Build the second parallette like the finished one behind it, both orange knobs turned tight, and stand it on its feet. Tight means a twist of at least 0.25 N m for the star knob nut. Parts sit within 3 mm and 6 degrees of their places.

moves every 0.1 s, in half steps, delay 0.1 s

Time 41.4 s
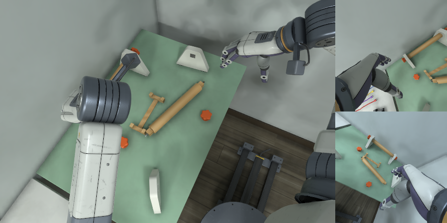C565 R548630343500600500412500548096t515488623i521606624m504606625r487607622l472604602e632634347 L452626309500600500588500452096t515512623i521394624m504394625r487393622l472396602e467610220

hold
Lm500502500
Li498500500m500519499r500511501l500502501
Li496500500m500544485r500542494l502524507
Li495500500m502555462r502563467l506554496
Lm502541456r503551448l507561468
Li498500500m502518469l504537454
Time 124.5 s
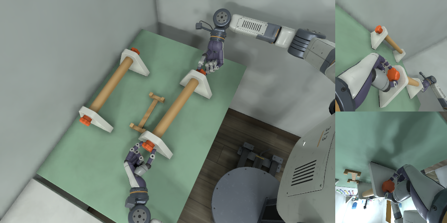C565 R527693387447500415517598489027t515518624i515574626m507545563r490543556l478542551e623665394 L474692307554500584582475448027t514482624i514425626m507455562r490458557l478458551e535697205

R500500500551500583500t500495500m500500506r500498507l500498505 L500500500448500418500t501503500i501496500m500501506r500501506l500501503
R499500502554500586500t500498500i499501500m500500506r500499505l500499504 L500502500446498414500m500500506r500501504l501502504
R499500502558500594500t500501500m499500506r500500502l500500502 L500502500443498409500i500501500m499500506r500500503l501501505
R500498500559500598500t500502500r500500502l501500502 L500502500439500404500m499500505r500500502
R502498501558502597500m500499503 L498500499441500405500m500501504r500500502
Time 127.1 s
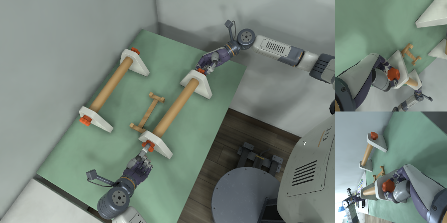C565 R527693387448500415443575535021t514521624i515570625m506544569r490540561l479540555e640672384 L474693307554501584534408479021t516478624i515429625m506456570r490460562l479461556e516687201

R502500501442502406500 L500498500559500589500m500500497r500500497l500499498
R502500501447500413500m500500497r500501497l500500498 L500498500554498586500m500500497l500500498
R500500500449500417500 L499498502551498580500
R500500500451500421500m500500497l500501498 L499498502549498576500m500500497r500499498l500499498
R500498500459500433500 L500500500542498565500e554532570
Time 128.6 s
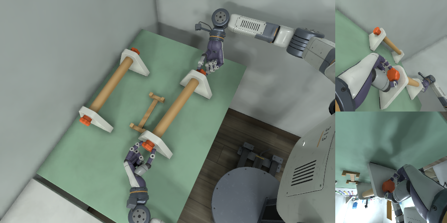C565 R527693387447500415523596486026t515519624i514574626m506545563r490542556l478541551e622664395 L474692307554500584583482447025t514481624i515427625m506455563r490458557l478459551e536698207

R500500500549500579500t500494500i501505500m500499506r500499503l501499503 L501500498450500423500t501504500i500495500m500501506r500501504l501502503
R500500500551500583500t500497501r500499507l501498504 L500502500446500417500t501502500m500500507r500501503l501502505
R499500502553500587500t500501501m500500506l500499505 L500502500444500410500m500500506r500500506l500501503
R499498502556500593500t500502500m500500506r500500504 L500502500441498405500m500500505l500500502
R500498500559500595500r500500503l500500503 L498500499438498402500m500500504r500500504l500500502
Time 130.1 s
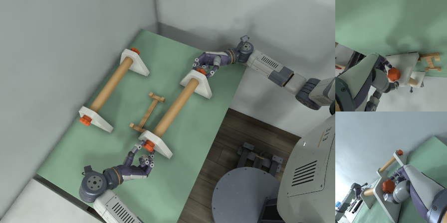C565 R527693387447500415415493553029t515516624i515578626m506544574r490540566l479539559e632694359 L474693307553500585455415528030t515484624i515422625m506456574r490460566l478461560e499677219

R503500500498500499500i500495500 L500500500502500501500i500505500
Rt500499500i500495500 Lt500496500i500505500
R501500498500500500500t500498500i500495500 L500500500500500500500i500505500
Rt501500500i500499500 Lt500501500i500501500
R500500500498500496500t501508499i501493498m500500499r500500499 L500500500503500505500t500495500i501506499r500500499l501500499
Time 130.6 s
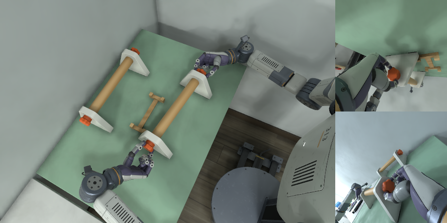C565 R527693387447500415415493553025t515518624i515572626m506544574r490540566l479539559e632694359 L474693307553500585455415528023t515480624i515428626m506456574r490460566l478461560e499677219

R500500500479498465500t501515498i501486497m500500497r500500497l500500498 L500500500522500536500t501487498i502513497m500500497r500500497l501500497e512508466
R500500500456498430500t501519496i502482495 L500500500544500570500t501481496i502519495
R501500498444500410500m500500497r500500497l501500497 L500500500556500590500t501483496m500500497r500500497l501500497
R501500498442502403500t503519496i502482495m500500497r500500497 L500500500561500596500t501482496i503520495m500500497r500500497l501500497
R500500500441500402500m500500497r500500497l501501498 L499498502561500599500i503520495m500500497
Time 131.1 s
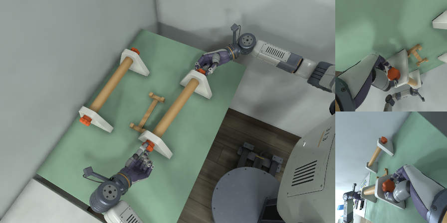C565 R527693387448500415430557543021t514521624i516570625m506544570r490540562l479539556e642679377 L474693307553500585511401493020t516478624i515429625m506456570r491460562l479461556e509684206

R500500500437500400500m500500497r500500497l500500498 L499498502564500602500t500482496m500500497r499500497l500500498
R500502500441502405500 L499498502561500596500m500500497r499500497l500500498
R500500500447502413500m500500497r500501497l500500498 L500498500555498587500
R502500501449500417500 L500498500554498583500m500500497r500499497l500499498
R500500500452500419500m500500497l500501498 L500498500551498580500
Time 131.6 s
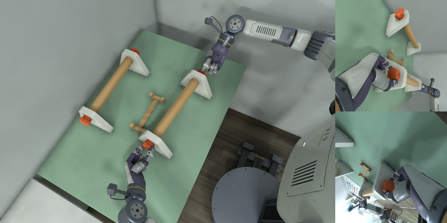C565 R527693387447500415501600499021t515521624i515570625m506544565r491541558l479540553e629664393 L474692307554500584576456452020t514478624i515428625m506456566r490460558l479460553e530695202

R500500500454500424500m500501498r499501498 L499498502547498578500e563536562
R500498500466500441500 L500498500539498560500t503483496m500499498r500499499l500499499e549530569
R500500500483498470500 L500498500520498532500
R501500498495498491500m500500499r500502499l500501499
L501498498t503482496r500499499l500499500
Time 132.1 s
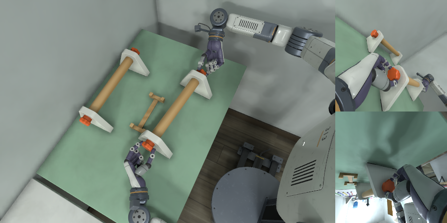C565 R527693387447500415540588475021t514521624i515570625m506545563r490542556l478541552e616663395 L474692307553500585585504447021t514478624i515429625m506455563r490458557l478459551e540700213

hold
hold
R500500500503500503500t502512498i501488498 L500498500498500496500t502488498i502513497
R500500500508500512500t500503500i500497500 L500498500493500489500t500497500i500503500
R500500500523500535500t500498500i500501500 L500498500478500467500t500502500i500498500
R500500500539500560500t500496500i501503500 L500500500463500441500t501503500i500496500
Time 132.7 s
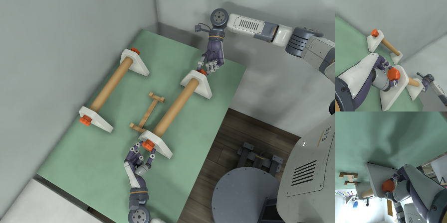C565 R527693387447500415534591478023t515520624i514571626m506545563r490543556l478542551e620664395 L474692307553500585584496447022t513479624i515428626m506455563r490458556l478458551e537699209

R500500500547498575500t500495500i501506500m500500501r500499501l500500501 L503500500453500425500t502506500i500494500m500500501r500501501l500501501e442466447
R500498500551498580500t499496500i500506500m500499506r500498504l500499504 L501502498448498418500i500494500m500501505r500501504l500500503
R499500502554500588500t500497500r500499503l500499503 L500502500445498413500t501503500m500500506l500501504
R500500500558500594500i500501500m500500506r500499506l501498505 L498502499441500408500i500498499m500500506r500501507l501502506
R500498500558502597500t500501500m500500506l500500503 L498502499441500405500i500501500m500500506
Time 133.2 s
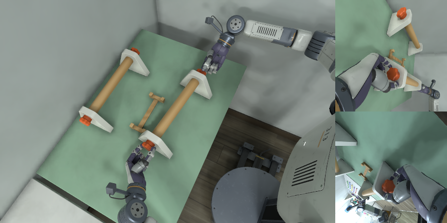C565 R527693387448500415466592521031t515514624i515578626m506544568r490542559l478540554e639668388 L474692307553500585555424465032t515485624i515421626m506456568r490459560l478459555e519689201

R499498502559502598500m500500505l500500503 L498500499439500404500m500501505r500501505l500500502
R499500502558502597500r500500502l500500502 L500500500441500405500t500499500l500500502
R500502503559502595500m500500502r500500502 L500500500441500405500i500501500
R500502500556500590500r500500502 L502500501444500410500m500500501
R498502499537500562500l501500501 L502498501463502438500
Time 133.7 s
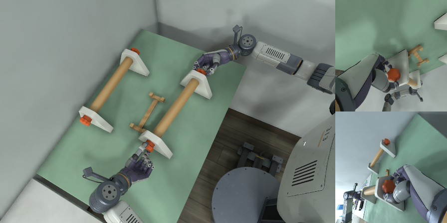C565 R527692387447500415416515552030t515516624i515578626m506544574r490541564l478540558e635691362 L474693307552501585476404515030t515484624i515422626m506456574r490460566l478460559e501679215

R498500499515500525500r500499501 L502498504485502475500
Rr500499501 L502498501
Rl500499501
hold
Rt500505500i500495500 Lt500495500i500505500
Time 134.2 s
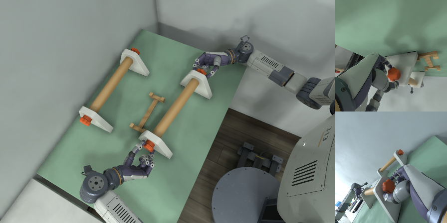C565 R527692387447500415415493553030t515516624i515578626m506544574r490540566l479539560e632694359 L474692307553501585459413527030t515484624i515422626m506456574r490460566l478460559e500677218

hold
Rt500505500i500494500 Li500506500
Rt500501500i500494500 Lt500496500i500506500
Rt500499500i500494500 Lt500496500i500501500
Rt500505499i500494499m500500499l500500499 Lt500499499i500504499
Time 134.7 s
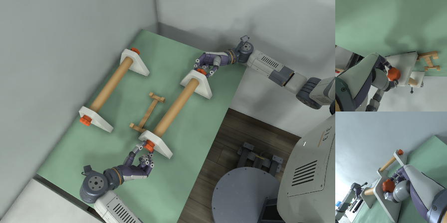C565 R527693387447500415415493552024t515519624i515572626m506544574r490540566l478539560e632694359 L474692307553501585459413526023t515480625i515427626m506456574r490460566l478460559e500677218

R500500500490500481500t501514498i501489497m500500497r500500497l501500498 L500500500512500517500t501492499i501511498m500500498r500499499l501500499
R500500500466500446500t502521496i502483495l501500497 L502500501534500554500t501485497i502518496m500500497r500500497l501500497
R501500498451500418500m500500497r500500497 L500500500552500582500t501481496i503520495m500500497
R501500498442500406500t502521495i502482495m500500497r500500497l501501497 L500500500559500592500m500500497r500500497
R500500500441500402500t503520495m500500497r500500497 L499500502559500595500t500481496i502520495m500500497r500500497l500500498
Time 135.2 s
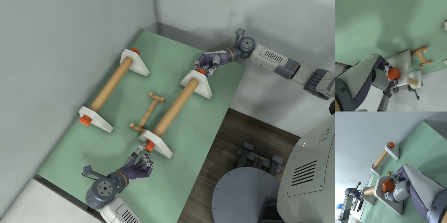C565 R527693387448500415422540548021t514521624i515570625m507544571r490540563l479539557e642681374 L474693307553500585498400501020t516478624i515429626m506456571r491460563l479460557e508683207

R498500499439502401500m500500497r500500497l501501498 L499498502561500596500m500500497l500500498
R500502500439502401500i503481495m500500497r500500497l500500498 L500498500562500598500m500500497r500500497l500500498
R500502500441502405500 L500498500559500592500m500500497r500500497l500499498
R500500500447500413500m500500497r500501497l500500498 L499498502554498586500
R500500500448500416500 L499498502552498582500i504521494m500500497r499499498l500499498
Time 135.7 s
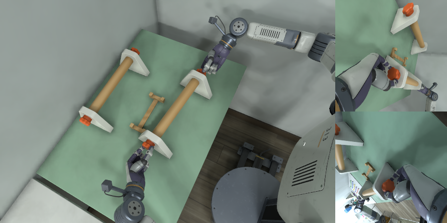C565 R527693387447500415487599508021t514521624i516570625m507544566r491540559l479540553e631664393 L474692307554500584569443455020t515477624i514428626m506456566r491460559l479460554e529694202

R500500500451500421500 L500500500550498577500e566538555
R498500499457498429500t503519496m500501498r499501499l500501499 L500500500544498570500e558534574
R498500499476498460500 L500500500525498542500m500499498r500499499l500499498
R500500500491498485500 L500498500
R501500498t505519496r500502499l500501499
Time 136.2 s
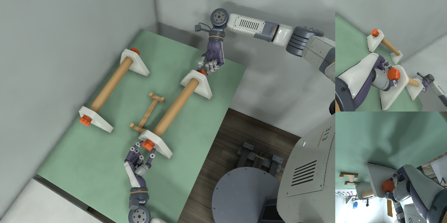C565 R527693387447500415540588475021t513521624i516571626m507545563r490541557l479541552e617663396 L474692308553500585585503447020t514478624i515429626m507456563r490459557l478459551e540700213

Lr500499499
hold
R500500500502500501500t501510498i500490498 L500498500498500499500t501491498i501511498
R500500500505500504500t499500500i500500501r500499500l500499501 L500498500497500495500t501500500i500500501r500501501
R500500500515500523500t499498500i500502500 L500498500487500479500t500502500i500498500
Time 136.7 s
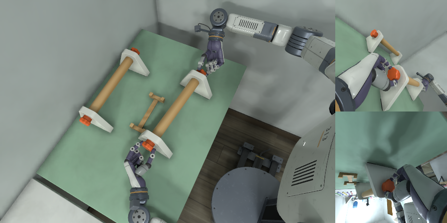C565 R527693387447500415539589475022t515521624i515571626m507545563r490543556l478542551e617663396 L474692307554500584584502446021t513478624i515428626m507455562r490458556l478458550e539700213

R500500500532500552500t500496500i501504500 L500500500470500452500t501504500i501496500
R500500497546500574500t500495500i500506499m500499503r500499502l501500502 L503500500456498430500t501506500i500494499m500501503r500500502l500501501e452474445
R501500498554500583500t501495500m500500506r500499506l500500503 L501502498449498420500t502506500m500501507l500501503
R500498500556500590500t500496500m500500506l500499503 L500502500446500414500t501503500m500502507r500501505l501502506
R499498502558500594500t500498500m500500506r500499503l501499505 L500502500443500412500t501500500m500501507l500501504
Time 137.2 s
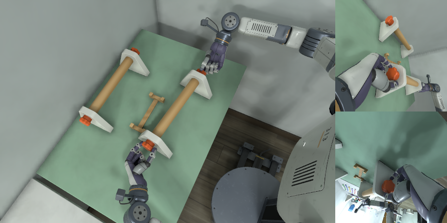C565 R527693386447500415486599509031t515514624i516578625m507544567r490541560l478541554e635665392 L474692307553500585570445456031t514485624i515421625m507456567r490459559l478459553e526693202

R497498500561500599500t500501500m500499505r500500502 L498502499440500406500i500501500m500500505
R499498502563500600500m500499504r500500502l501499504 L498502499441498405500r500500502l500500502
R500500503558502597500t500502500r500500502l500500502 L498500499443500409500m500499502r500500502
R500502503558502594500r500500502 L500500500444500410500r500500502
R500502500558500594500r500500502 L502498501444500410500r500500502l500500502
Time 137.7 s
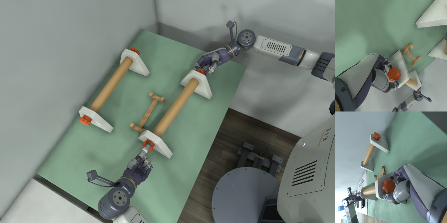C565 R527693387448500415421538549031t515515624i515578625m507543574r490540564l479539559e640686369 L474693307553500585502400499030t515484624i515422625m507457574r490460564l478460557e506682210

R498500499549500579500m500500501 L502498501453502425500r500500502
R498500499527500546500 L500498503475502458500
Ll501501501e490490510
L504500501500500497500
hold
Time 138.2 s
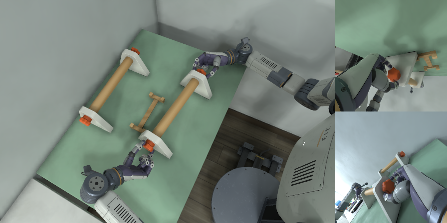C565 R527692387447500415416486552031t515515624i515578625m507543574r490540566l479539559e631694358 L474692307553501585460412525030t515484624i515422625m506456574r490460566l479461559e500678218

Rt500503500i499497500 Lt500497500i500504500
Rt500505500i499495500 L497500500t500495500i500505500
Ri500495500 L497500500502500501500i500505500
Rt500504500i500495500 Lt500496500i500505500
Rt500504500i500495500 L499500502500500500500t500496500i500505500
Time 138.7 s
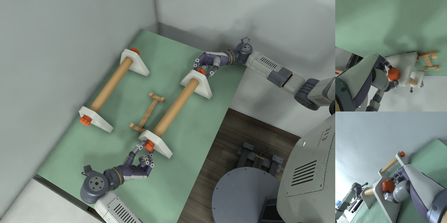C565 R527692387447500415416486552024t515519624i515573625m507543574r490540566l479539559e631694358 L474692307553500585460412525024t515480624i515427625m507456574r490460566l479461560e500678218

Rt500501500i500498500 Lt500501500i500501500
R500500500498500496500t501505499i501494499m500500499 L500500500502500504500t501494499i501507499l500500499
R500500500483500470500t501512497i502488497m500500497r500500497l500500498 L502500501520500532500t501487497i502514497m500500497r500500497l500500498
R500500500463500441500t501519496i502482496 L500500500542500568500t501481496i502519495l501500497
R501500498451502421500i502483496m500500497r500500497l501500497 L500500500557500591500m500500497r500500497
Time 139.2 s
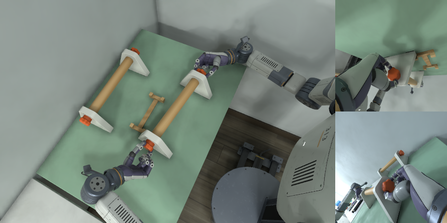C565 R527693387448500415415502552021t514521624i516571625m507543573r490540564l479539558e636690363 L474693308553500585474405516021t515479624i515429625m507456572r490460564l479461558e503680213

R501500498447502413500t503519496i502482496m500500497r500500497e553406603 L500500500562500598500t501481496i502519495m500500497r500500497l501499497
R500500500446500412500i502482495m500500497l501501498 L499498502564500599500m500500497r500500497
R500502500446500414500m500500497r500500497l500500498 L499498502562500598500m500500497r500500497l500500498
R500500500449502417500 L500498500559498595500m500500497r500500497l500500498
R500500500453502422500m500500497r500501497l500500498 L500498500555498587500
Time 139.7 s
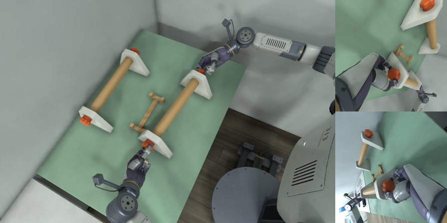C565 R527693387448500415448579532020t514521624i515571625m507543568r490540560l479540555e641668387 L474692308554500584555425465020t516478624i514429625m507456568r491460560l479461554e523691201

R500500500454500426500 L499498502554498583500t500482496m500500497r500499498l500499498
R500500500458500432500t503518496m500500497r500501498l500501498 L499498502550498577500
R500500500459500433500 L500500500547498575500e562536566
R500500500454500426500m500501498r499501498l500501498 L500500500532498552500t502482496i504520495m500499498r499499499l500499499
R500500500451500421500 L500498500514498524500
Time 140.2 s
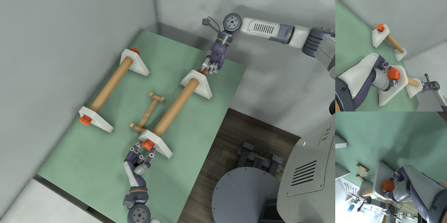C565 R527693386447500415508600495021t514521624i515571625m507543564r491541557l478541552e625663395 L474692308553500584584497447020t514478624i514429625m507456564r491459558l479460552e539700212

R500500500466498441500 L500498500
R500500500486498473500 Lr500499499l500499499
R501500498
hold
hold
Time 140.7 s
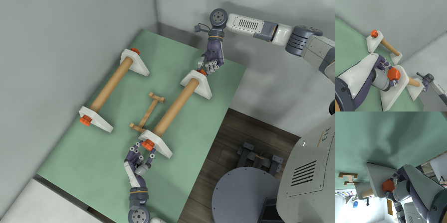C565 R527693386447500415540588475021t514522624i515571625m507544563r490542556l478541551e617663396 L474692308553501585585503447021t513478624i516429626m507455563r490458556l478458551e539700213

hold
Lt504482496r500499500
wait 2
R501502498503500503500t503511498i501489498r500501500 L500498500500500497500t503489498i501512497
R501502498508500509500t500502500i500498500r500501500 L500498500493500489500t500498500i500502500
R501500498523500535500t500498500i500502500r500499500 L502500501478500464500t500502500i500498500e481490469
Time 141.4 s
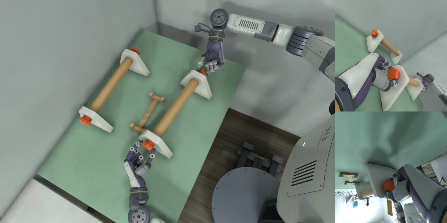C565 R527693386447500415537590477022t515520624i515571626m507544563r490543556l478541551e618663396 L474692308554500584584499446022t513478624i516428626m507455563r490457556l478458551e538700212

R500500500540500561500t499497500i500504500r500499500 L502500501461498440500t501504500i500496500
R501500498549498579500t499496500i500506500m500500502r500499501l500499501 L503500500453498425500t502506500i500494500m500500502r500501501l500501501
R500500500552498584500t499496500i500505500m500499506r500498503l501498503 L501500498449500420500t502506500i500495500m500501506r500500503
R499500502554500588500m500500506r500499506l501499505 L498504499446500414500t501503500i499496499m500502507r500501504l501502505
R499498502556502593500t500499500m500500506r500499504l500499504 L497504500443500409500m500501507l500501503e418460508
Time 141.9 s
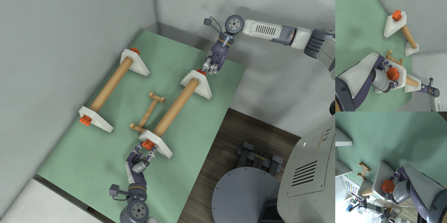C565 R527693386448500415472595517031t515515624i515578625m507544568r490540559l479539554e637665391 L474692308554500584561431461032t514485624i516421626m507456568r490458559l478459553e523692201

R499498502561502596500t500501500m500500505r500500503l500500502 L498502499440500406500t501499500i500501500m500500505r500503504l501501506
R499498502561502596500r500501504l500500502 L500500500440500406500i500502500m500499504r500502504
R500498503558502597500m500500503 L500498500441500408500l501501504
R500500503558500597500 L500500500444500407500r500500502l500500502
R500502500554500588500r500500502l500500502 L500498500448500416500r500500502l500500501
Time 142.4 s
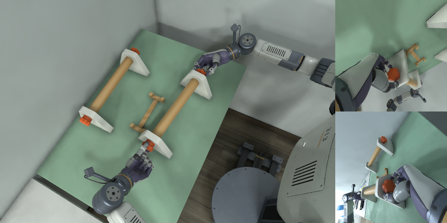C565 R527692387448500415417523551030t515516624i515578625m507544574r490541565l478539557e640687368 L474693307553500585486401509030t515484624i515422625m507456574r490460564l479461559e504681212

R498502499536502558500 L502498501466500444500
R498500499515502523500r500499501 L500498503487502479500r500499501
R501498498l501500501
hold
L502500501
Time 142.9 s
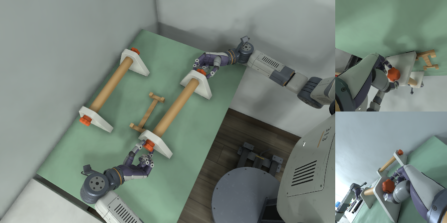C565 R527693386447500415416493553030t515516624i515578625m507544574r490540566l479539559e633693360 L474692307553501585463410524030t515484624i515422625m507456574r490460566l479461559e500678218

hold
hold
R500498500
hold
R499500502
hold
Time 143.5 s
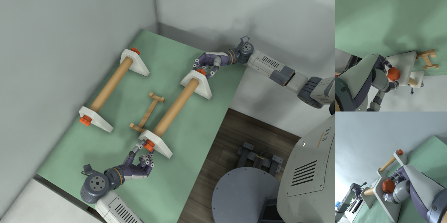C565 R527692387447500415415493553030t515516624i515578625m507544574r490540566l479539560e633693360 L474692307553501584463410524030t515484624i515422625m507456574r490460566l479461559e500678218

hold
hold
R500500500498500499500t500505500i500495500 Lt500495500i500505500
L497502500
Rt500505500i500495500
Rt500499500i500495500 Lt500496500i500504500
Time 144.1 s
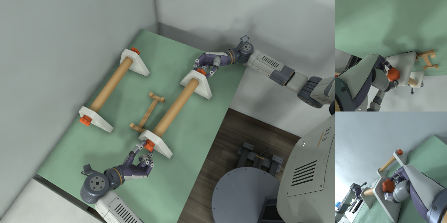C565 R527693387447500415415494553024t515519624i515573625m507544574r490540566l479539560e633693360 L474693308553501584463410524024t515480624i515426625m507456574r490460566l479461559e500678218

Ri500495500 Lt500496500i500504500
R500500500495500493500t500501500i500499500 L500500500505500507500t500501500i500499500
R500500500476498463500t501510499i501492498m500500499r500500499l500500499 L500500500524500537500t501493499i501507499m500500499l500500499
R501500498456498428500t502518497i502484496m500500497r500500497l500500497 L500500500544500570500t501485497i502515497m500500497r500500497l500500497
R501498498444500407500t503523495i503479494e558398612 L500498500555500587500t501478495i502521495
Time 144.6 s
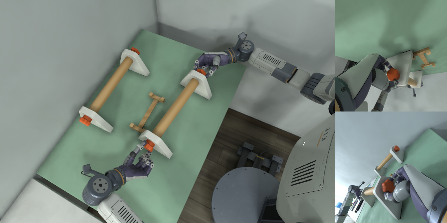C565 R527693387448500415417524550022t514520624i515570625m507544573r490540565l479539558e640687368 L474693308554500584487401509022t516479624i515428625m507456573r490459565l479461558e504681212

R501498498442502403500m500500497r500500497l501500497 L500498500557500591500m500500497
R500500500439502401500t504522495i503478494m500500497r500500497l501501498 L500500500560500594500t500478494i503521494m500500497r500500497l501499498
R500500500437502400500m500500497r500500497l501501498 L500500500560500594500i504522494m500500497l501499498
R500500503447502413500m500500497r500500497l500500498 L500500500552498582500m500500497r500500497l501499498
R499500502461500434500 L497500500539498563500m500500497r499500497l500500498
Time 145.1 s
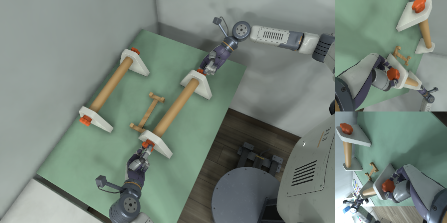C565 R527693386447500415472594518021t513521624i517570626m507544568r490540560l479540555e638663392 L474692308554500584560429462020t516477624i515428625m507456568r491460560l479460555e523692202

R499500502466500446500t506521495i501478493m500500497r500501497l500500498 L497500500532498552500
R500500500468500451500 L497500500532498549500m500500497r500499497l500500498
R500500500469500449500t508522495m500500497l500501498 L500500500532498549500
R500500500469500449500m500500497r499501498 L500500500532498549500t497480495m500499497l500499498
R500500500469498449500 L500498500532500549500
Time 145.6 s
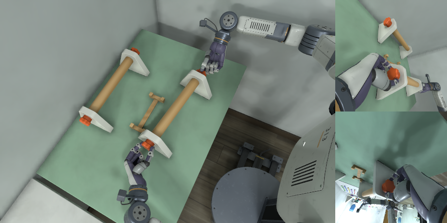C565 R527693386447500415517598490021t511521624i516570626m507544564r490541557l479541552e625662396 L474693308553500585582475448020t519477624i514428625m507456564r490459557l479459552e534698206

R500500500470498452500 L498498499532500549500t495480495r499499499
R500498500478500467500t512522495m500501499r500502499l500501499 L498498499522498536500
R501498498490500484500 L500498500510498519500t492480495r499498499
Rt516522495 L501496498
Lt489480495
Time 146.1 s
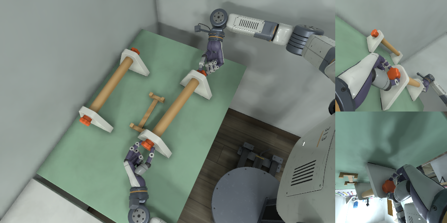C565 R527693386447500415539589475021t508522624i517570626m507545562r490543556l478542551e617662396 L474693308553500585585502447021t521477624i514428625m507455563r490457556l478459551e539700212

Rt517522495
Rt511513498i500487497 Lt494488497i503514497
Rt502502500i500498500 Lt499498500i500502500
R500500500t499498500i500502500 Lt501502500i500498500
Rt500496500i500503500 L500498500502500501500t500504500i500497500
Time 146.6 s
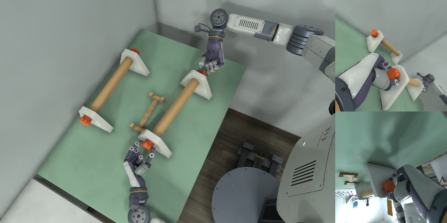C565 R527693386447500415539589476023t507521624i518572626m507545562r490543556l478542551e617662396 L473692308553501585585503447023t521478625i514426626m507455563r490457556l478459551e538700212

Rt502492500i500507500m500499502r500499501l500499501 Lt499508500i500493500m500501502r500501501l500501501
Rt505487500i499515499m500499506r500499502 Lt497513500i501487500m500501506r500501502l501502503
R502500501502500501500t505490500i498512499m500499508r500498506l501498505 L501502498t495510500i501490500r500502506l501502505
R505500507502500504500t505495500i498506499m500499507r500499504l501499504 L496502492497500495500i501496500m499500506r500501504l500501503
R509498515506500508500m499500506l501499506 L491500485493500489500t497502500m499500506r501503504l500500502
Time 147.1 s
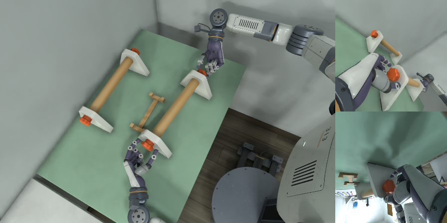C565 R527693387447500415539589476042t513508624i516586625m507543570r490541561l478540555e617662396 L473692307553500585585502447041t517491625i515413626m507456569r490459561l478461555e538700212

R515494523510500513500r500498503 L486494476486498483500r500501505l500500502
R518484528509500515500r500498503l500499504 L485482467475498480500m500500503
R520466529m500500501r500499503l500500502 L492460462462496480500
R517444527498500499500r500500502 L501438464454494480500l501500502
R515430525495500491500 L507424467449494484500e430436424
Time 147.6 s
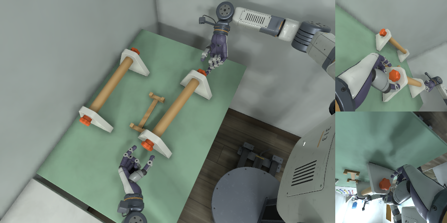C565 R532686394447500415532593480041t515508624i515586625m506543574r490539564l478539560e622658398 L471685299552514585584475453042t515492625i515414626m506456574r490460566l478461558e529692195

R512430520491500485500r500501501 L510426472449494487500e428438449
R509446515492500488500r500501501 L506444479461494491500l500500501
R504468508494500492500 L503464487475494493500
R502486504 L502484494488498495500
R500496500
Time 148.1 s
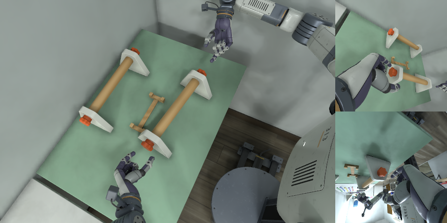C565 R534674397447500415540588475041t515508624i515586625m506543574r490540566l478539560e620653400 L472673294549535580584456468042t515492625i515414626m506456574r490460566l478461559e516681188

hold
hold
hold
hold
hold
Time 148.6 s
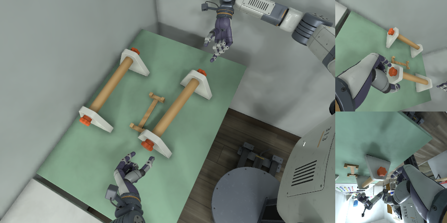C565 R534674397447500415540588475041t515508624i515586625m506543574r490540566l478539560e620653400 L472673294550535579583456467042t515492625i515414626m506456574r490460566l478461559e516681188

hold
hold
hold
